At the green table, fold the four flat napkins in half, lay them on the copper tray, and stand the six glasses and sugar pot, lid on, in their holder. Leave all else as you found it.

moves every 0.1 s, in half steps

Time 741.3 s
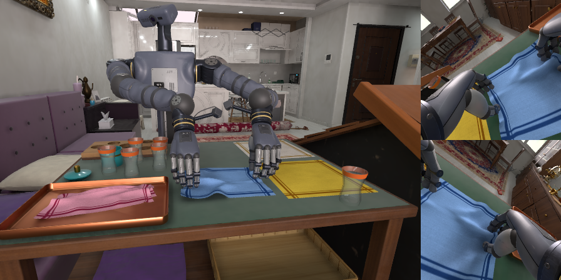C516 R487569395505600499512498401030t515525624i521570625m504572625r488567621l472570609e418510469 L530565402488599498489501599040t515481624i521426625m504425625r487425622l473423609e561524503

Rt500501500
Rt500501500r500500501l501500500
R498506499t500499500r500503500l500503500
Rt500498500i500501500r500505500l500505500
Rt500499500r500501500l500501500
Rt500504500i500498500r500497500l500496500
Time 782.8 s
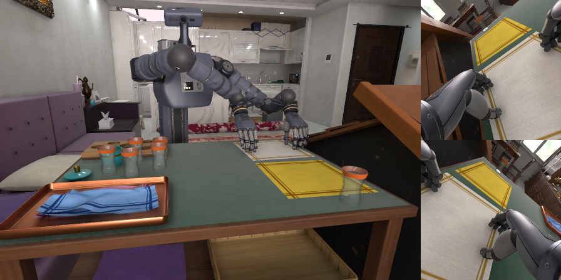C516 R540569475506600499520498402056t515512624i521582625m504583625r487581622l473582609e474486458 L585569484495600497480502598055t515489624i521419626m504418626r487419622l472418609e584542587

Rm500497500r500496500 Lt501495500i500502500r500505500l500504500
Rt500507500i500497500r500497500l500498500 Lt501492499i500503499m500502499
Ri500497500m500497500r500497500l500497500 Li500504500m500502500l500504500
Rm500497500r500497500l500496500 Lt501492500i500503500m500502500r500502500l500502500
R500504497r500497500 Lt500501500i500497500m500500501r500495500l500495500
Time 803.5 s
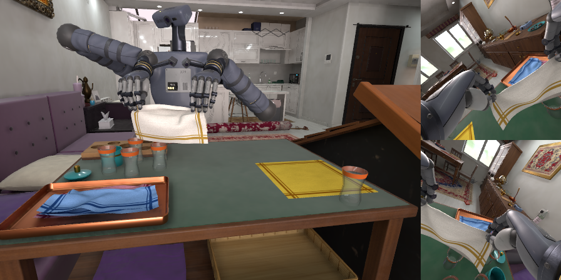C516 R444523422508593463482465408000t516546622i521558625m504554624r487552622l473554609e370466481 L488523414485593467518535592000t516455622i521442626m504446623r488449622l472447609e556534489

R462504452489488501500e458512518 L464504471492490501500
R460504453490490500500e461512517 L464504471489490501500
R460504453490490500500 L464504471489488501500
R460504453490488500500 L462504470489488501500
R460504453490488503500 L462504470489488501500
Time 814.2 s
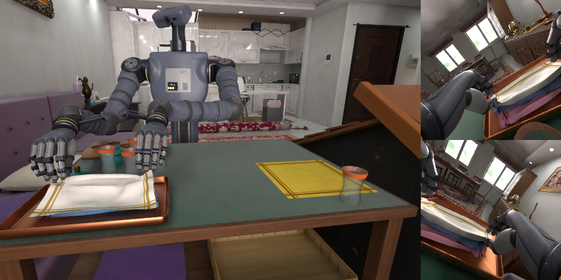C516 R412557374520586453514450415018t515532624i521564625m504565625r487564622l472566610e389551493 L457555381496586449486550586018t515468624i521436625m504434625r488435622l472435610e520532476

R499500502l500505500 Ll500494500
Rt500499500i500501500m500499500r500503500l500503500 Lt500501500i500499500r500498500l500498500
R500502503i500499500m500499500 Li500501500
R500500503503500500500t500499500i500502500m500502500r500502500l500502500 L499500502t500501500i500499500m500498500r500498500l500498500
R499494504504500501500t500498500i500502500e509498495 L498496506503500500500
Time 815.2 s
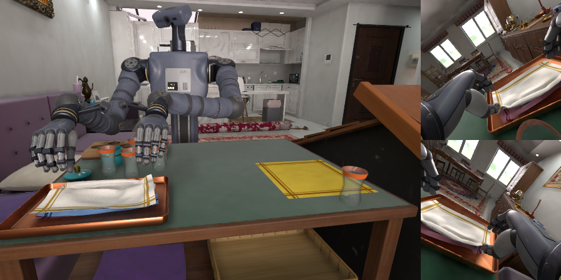C516 R411553378519590460515457411036t515521624i521572626m504573625r487573622l473575609e393551491 L456551385495590456485543589035t515478625i521428626m504428625r488427622l472425609e521530475

R499474507514500501500t500496500i500504500m500504500r500504500l500504500e516478477 L499476507514500501500t500505500i500496500m500496500r500496500l500496500e500472487
R500466503519500502500e516464467 L502470501518500499500t500503500
R498462499520500503500t500495500i500504500m500505500r500504500l500504500e515456461 L503466500520500501500t500505500i500495500m500495500r500495500l500495500
R501464498519498502500m500503500e517452462 L504466501520498501500t500503500i500497500m500497500r500497500l500498500
R501464498519498502500t500495500i500505500m500505500r500505500l500505500e516450464 L506468499520498498500t500506500i500495500m500495500r500495500l500495500
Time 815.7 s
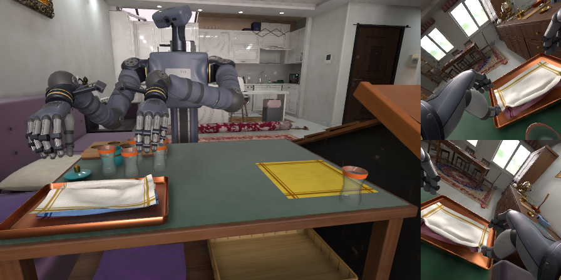C516 R411544379517595475515472405048t515516624i521578626m504579625r487579622l473581610e398542484 L457543387494595471485528595047t515484625i521422626m504422626r488422622l472419610e519522472

R501464498519500502500i500503500m500503500r500503500l500503500e512446466 L503466500518500499500t500503500i500498500m500497500r500497500l500498500
R498468499517500501500t500496500i500505500m500504500r500505500l500504500e506448469 L503470500517500501500t500505500i500495500m500495500r500495500l501495500
R497472498514498501500m500503500 L503474500516500500500i500497500m500497500
R498480499512498502500t501497500i500503500m500503500r500503500l500503500 L502482501511500499500t500504500i500496500m500497500r500496500l500497500
R498486499507498501500 L500486500508498499500r500498500
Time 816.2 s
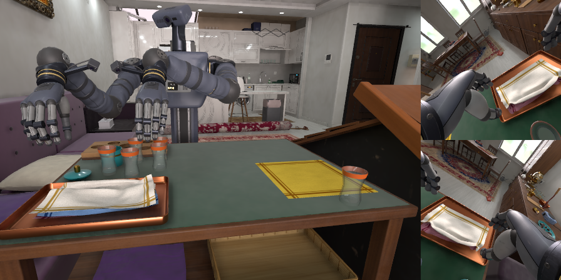C516 R411535380516598491517488402059t515510624i521584626m504584625r487585622l473587610e399530476 L458534388495599487484512598060t515491625i521416626m504416626r488415622l473413610e515514469

R498492499
R500498500502500501500t500499500 L500500500
hold
hold
hold
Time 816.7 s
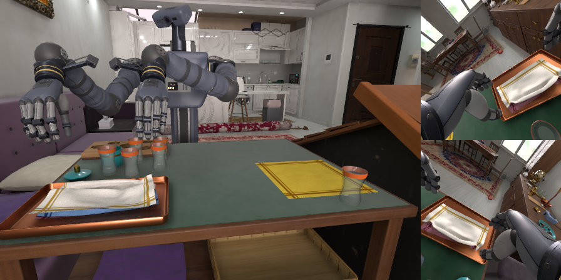C516 R411533380516599493518490402062t515508624i521585626m504585625r487585622l473588610e399528475 L458534388496599489484510598062t515492625i521415626m504415626r488414622l472412610e514513469

hold
B500500504
B500500515
R500502500 B500500531
R506502499 L506502499 B500500546
L507502501 B500500557
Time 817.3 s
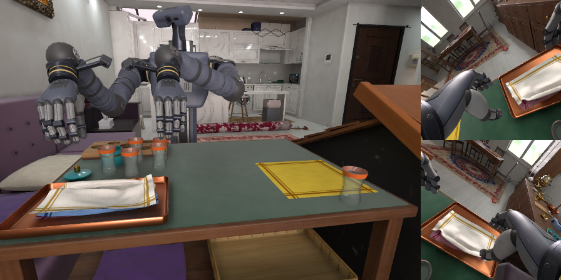C516 R427534376517598495526490404062t515508624i521585626m504585625r487585622l473588610e407528471 L473534388497599489475510596062t515492625i521415626m504415626r488414622l472412610e522513474

L506500502 B500500565
R502500501 B500500568
R502500501 B500500567
L500502500 B500500563
B500500555
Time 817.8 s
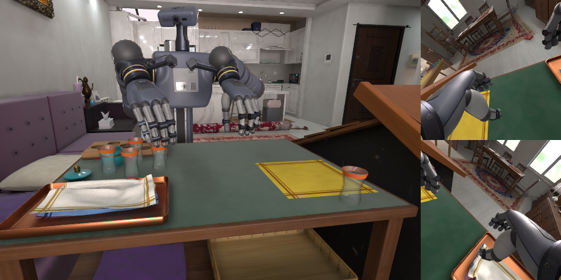C516 R477533374517599499549491413062t515508624i521585626m504585625r487585622l473588610e433527460 L519533397499599488452510587062t515492625i521415626m504415626r488414622l472412610e544513493

R497502500 B500500543
L496502499 B500500529
R493502499 B500500513
L494502498
hold
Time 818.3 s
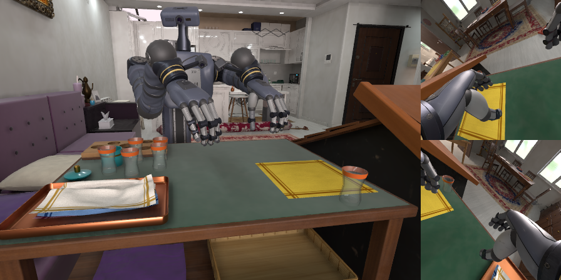C516 R495533376517599500557490419062t515508624i521585626m504585625r487585622l473588610e444528458 L534534403500599488444510582062t515492625i521415626m504415626r488414622l472412610e551513501

hold
R500502500
hold
hold
L509506502500502500500
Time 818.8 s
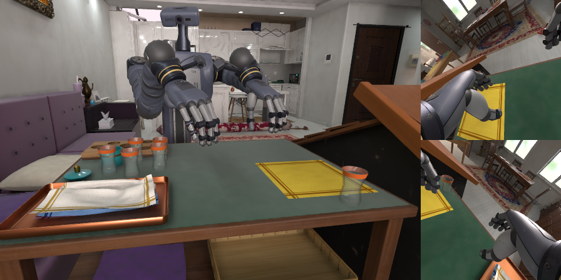C516 R494534376517599500557490418062t515508624i521585626m504585625r487585622l473588610e443528458 L534534403500599488444510582062t515492625i521415626m504415626r488414622l472412610e550513501

L522512505500506500500
L533520506502508501500
L543524506503510500500
L549528509503512500500
L554530509502512501500
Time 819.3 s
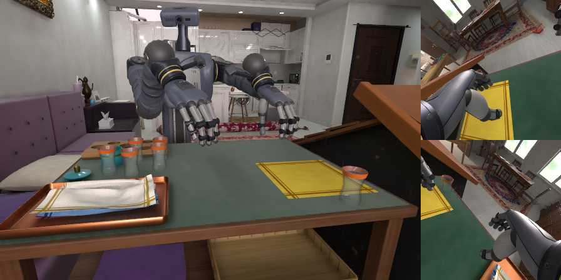C516 R494534376517599500557490418062t515508624i521585626m504585625r487585622l473588610e443528458 L543539405500600490451508587062t515492625i521415626m504415626r488414622l472412610e557516505

L558530510502514501500
L559530509501514498500
L559530509501514498500
L557532509502514501500
L558530510502514501500
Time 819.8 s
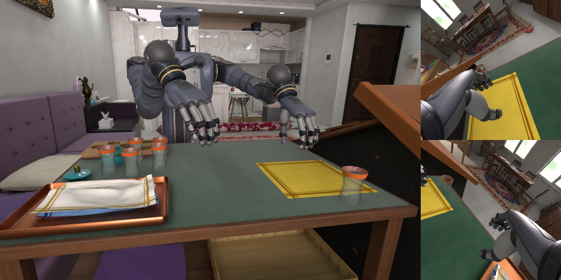C516 R494534376517599500557490418062t515508624i521585626m504585625r487585622l473588610e443528458 L560547407498600492463507593062t515492625i521415626m504415626r488414622l472412610e565520512

L558530510503514500500
L558532510503512500500
L557532509502512501500
L557530509502514501500
L558530510501514498500
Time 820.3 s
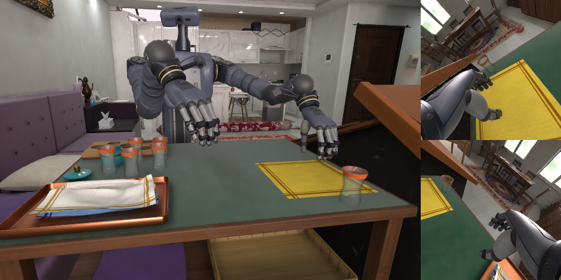C516 R494534376517599500557490418062t515508624i521585626m504585625r487585622l473588610e443528458 L576555410497600495476504597062t515492625i521415626m504415626r488414622l472412610e570521516

L557530509501514498500
L555532508503514500500
L543526506
L532522505500504500500
L525520504
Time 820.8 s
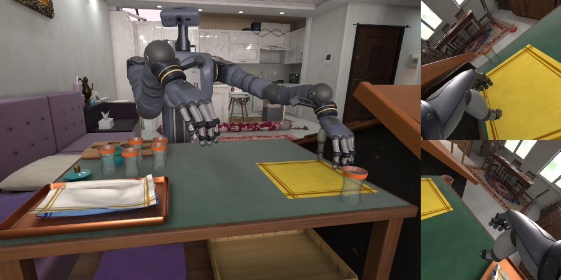C516 R494534376517599500557490418062t515508624i521585626m504585625r487585622l473588610e443528458 L589562413497600496485503599062t515492625i521415626m504415626r488414622l472412610e570520516

L518518504
L516518502
L516518502
L516516502
L513516503
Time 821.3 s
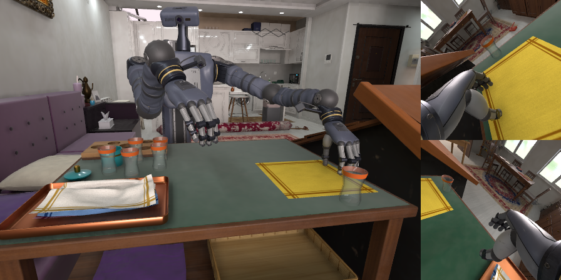C516 R494534376517599500557490418062t515508624i521585626m504585625r487585622l473588610e443528458 L594567414496600496485503599062t515492625i521415626m504415626r488414622l472412610e570520515

L510512500
L507510501
hold
L502504501
hold
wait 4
